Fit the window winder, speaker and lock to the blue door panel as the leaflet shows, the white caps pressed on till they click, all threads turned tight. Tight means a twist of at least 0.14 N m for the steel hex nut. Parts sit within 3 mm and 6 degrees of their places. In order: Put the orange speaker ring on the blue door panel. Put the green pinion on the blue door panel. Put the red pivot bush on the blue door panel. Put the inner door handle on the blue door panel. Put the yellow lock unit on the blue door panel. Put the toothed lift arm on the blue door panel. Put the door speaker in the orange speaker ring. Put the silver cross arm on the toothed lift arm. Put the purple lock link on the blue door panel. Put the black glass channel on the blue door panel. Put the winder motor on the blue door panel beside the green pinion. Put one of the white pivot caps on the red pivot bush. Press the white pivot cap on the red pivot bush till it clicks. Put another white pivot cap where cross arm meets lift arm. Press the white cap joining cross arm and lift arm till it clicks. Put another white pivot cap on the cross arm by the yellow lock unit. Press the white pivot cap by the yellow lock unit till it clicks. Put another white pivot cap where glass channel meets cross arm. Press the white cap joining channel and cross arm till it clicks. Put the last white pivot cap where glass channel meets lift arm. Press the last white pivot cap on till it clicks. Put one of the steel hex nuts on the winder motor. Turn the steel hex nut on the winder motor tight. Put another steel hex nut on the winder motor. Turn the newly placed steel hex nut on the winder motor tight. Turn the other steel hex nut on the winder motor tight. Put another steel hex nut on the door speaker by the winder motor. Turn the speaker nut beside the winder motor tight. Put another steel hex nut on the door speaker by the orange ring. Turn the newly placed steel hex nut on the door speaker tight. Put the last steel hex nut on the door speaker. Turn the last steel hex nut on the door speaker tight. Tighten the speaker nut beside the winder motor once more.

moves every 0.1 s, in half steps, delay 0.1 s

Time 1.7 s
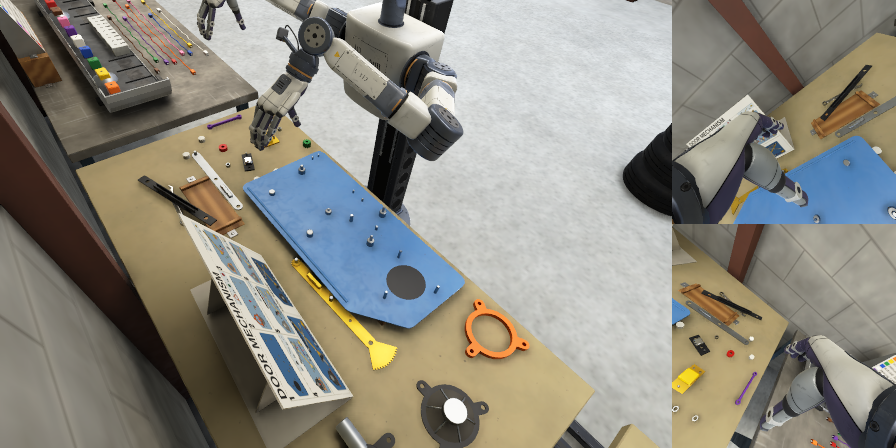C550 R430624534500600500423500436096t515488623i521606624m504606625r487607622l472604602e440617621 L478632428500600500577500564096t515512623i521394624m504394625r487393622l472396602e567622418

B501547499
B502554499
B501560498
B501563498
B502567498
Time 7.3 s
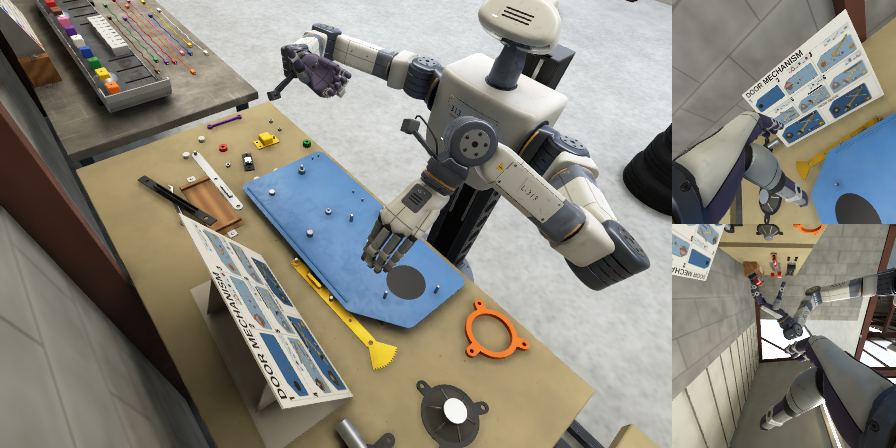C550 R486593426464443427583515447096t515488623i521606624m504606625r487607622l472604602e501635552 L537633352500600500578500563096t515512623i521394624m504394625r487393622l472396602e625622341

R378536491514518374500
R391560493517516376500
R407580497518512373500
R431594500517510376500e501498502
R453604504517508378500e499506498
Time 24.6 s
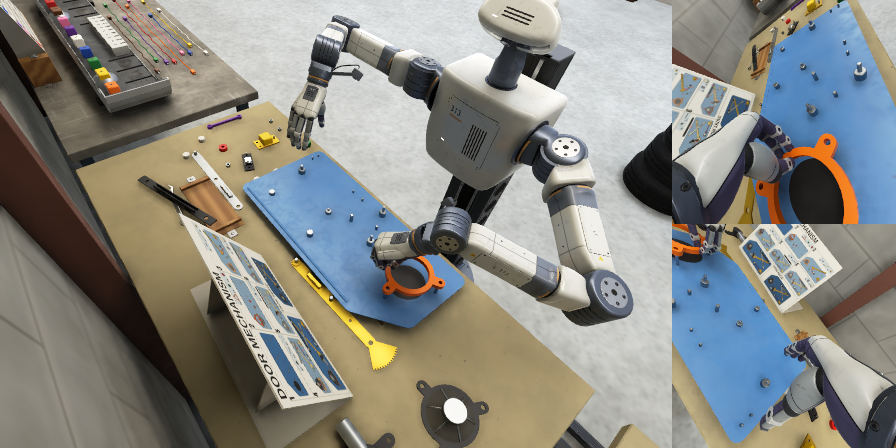C550 R495664470500600500457500410096t515488623i521606624m504606625r487607622l472604602e516636571 L546685376502600497591497460004t515465624i523446625m503447625r490457555l478458551e641656339

hold
Lm501515491
hold
hold
Li498508497m496516492
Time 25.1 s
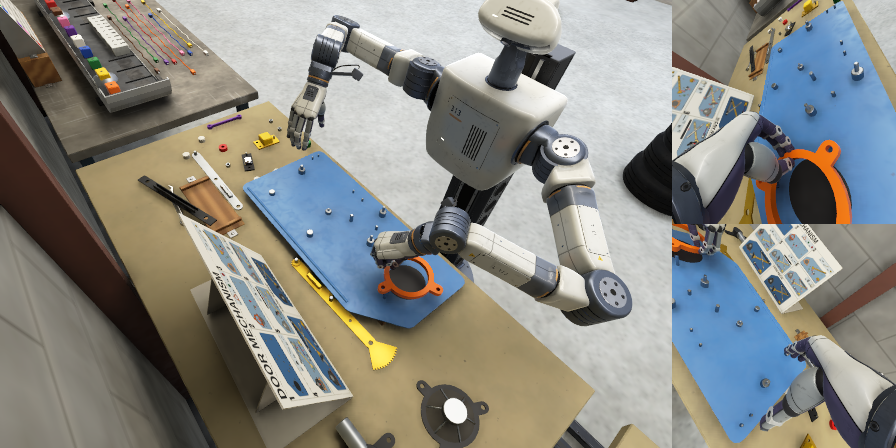C550 R496664470500600500457500410096t515488623i521606624m504606625r487607622l472604602e516636571 L546685376503600497591496458004t512466624i523449624m510445625r490457555l478458551e640656339

L500500500498498501500
L500500500498496501500t502472488i499506498m495516491
L500500500498496501500
L500498500500496500500
L500498500500496500500t503472488i498505497m495518490
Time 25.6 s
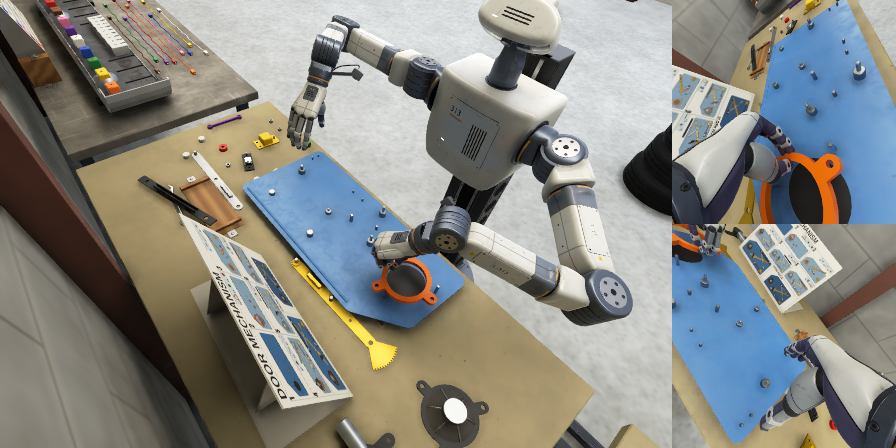C550 R496664470500600500457500410096t515488623i521606624m504606625r487607622l472604602e516636571 L546685376503600496592496461004t512465624i524449624m510444626r490457555l478458551e641656339

L499498498498496501500
L500500500498496501500
L500500500t504472488i499507497
L500500500500496500500
L500500500498496501500
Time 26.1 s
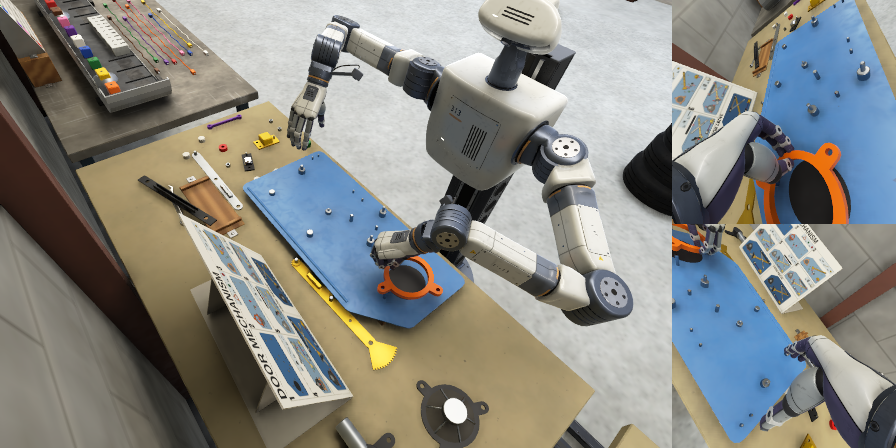C550 R496664470500600500457500410096t515488623i521606624m504606625r487607622l472604602e516636571 L546685376502600496593496463004t514465624i524447624m506445625r490457555l478458551e641656339

L500500500498496501500
hold
hold
L500500500500498500500
L500500500498494499500
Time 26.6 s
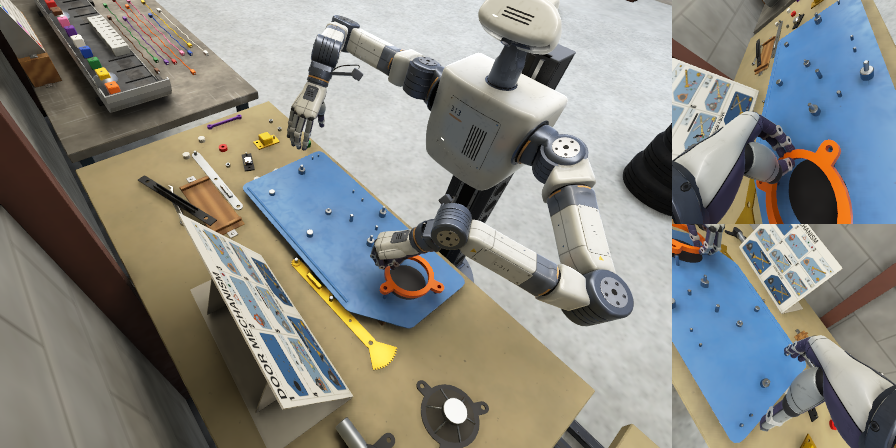C550 R495664470500600500457500410096t515488623i521606624m504606625r487607622l472604602e516636571 L546685376502600495594496466004t514465624i524447624m506446625r490457555l478458551e641656339

L500502500498492499500
L499500502496492499500
L501502502498492499500
L500502500498494499500
L500502500498496501500
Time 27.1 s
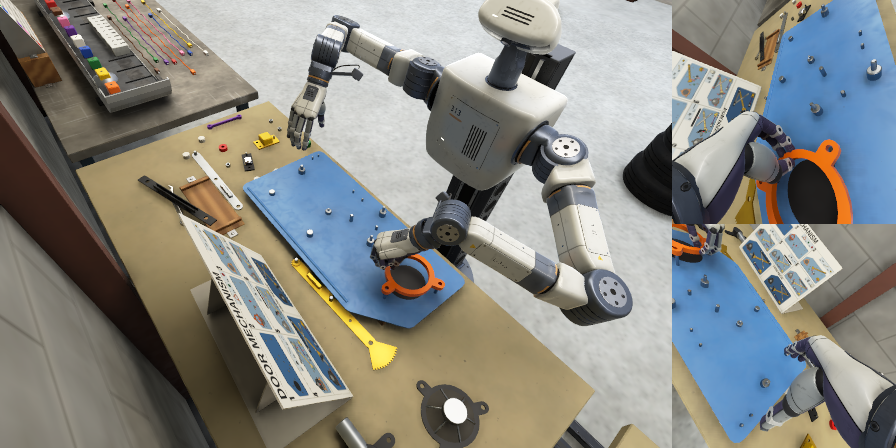C550 R495664470500600500457500410096t515488623i521606624m504606625r487607622l472604602e516636571 L546686376503600493596495472004t514465624i524447624m506446625r490457555l478458551e640656339

hold
hold
hold
L500504500
L500508500t503472488m499518489
L500512500
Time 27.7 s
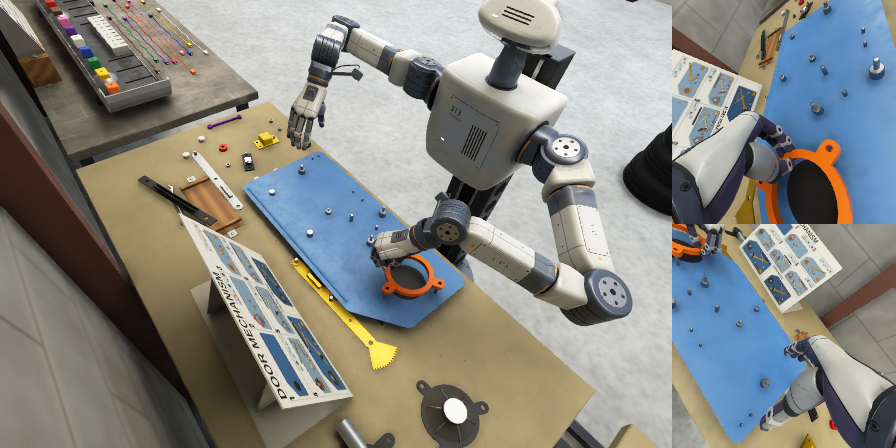C550 R496664470500600500457500410096t515488623i521606624m504606625r487607622l472604602e516636571 L546687376503600492596495472004t515465624i524447624m506446625r490457555l478458551e640656339

L500512500e504496499
L500516500
L500518500
L502522501
L500520500
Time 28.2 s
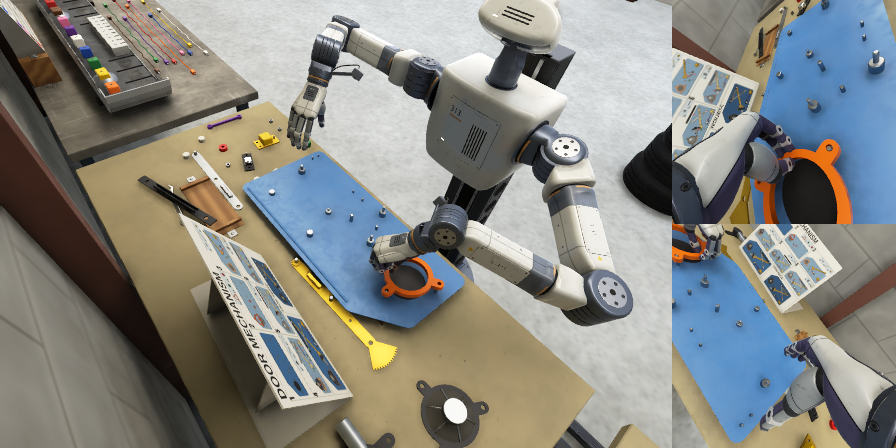C550 R495664470500600500457500410096t515488623i521606624m504606625r487607622l472604602e516636571 L546691376503600492596495472004t515465624i524447624m505446625r490457555l478458551e641657339

L500520500
L500518500
hold
L500504500
hold
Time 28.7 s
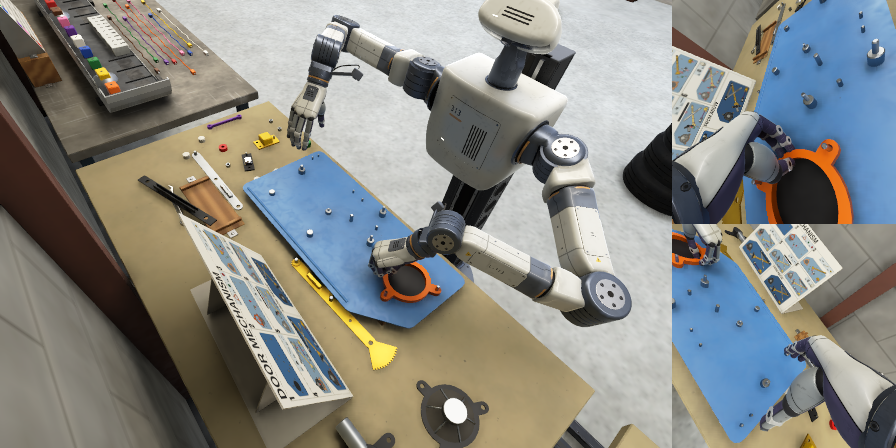C550 R495664470500600500457500410096t515488623i521606624m504606625r487607622l472604602e516636571 L546694376503600492596495472004t515465624i524447624m505446625r490457555l478458551e642658340

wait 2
Lt501485495i499504498m500509495
Lt500499500i500501500m500501500
Lt500502500i500498500m500498500
Lt500504500i500496500m500496500
Lt500509499i501488500m500488499r500501502l500501501
Lt500509500i500488501m500488500r500502506l501502505
Lt500504500i500490501m501492500r500501504l500501503
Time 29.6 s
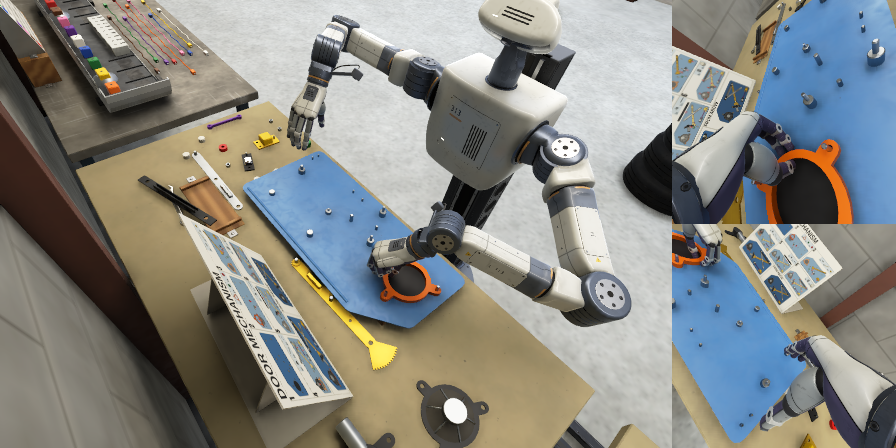C550 R496664470500600500457500410096t515488623i521606624m504606625r487607622l472604602e516636571 L546694376503600492596495472023t515474624i525438624m505435625r490458558l478459552e642658340

Li499493501r500502504l501502505
Li499494501r500501505l500500503
hold
Li499496501r500499503l500500502
Lr500500502
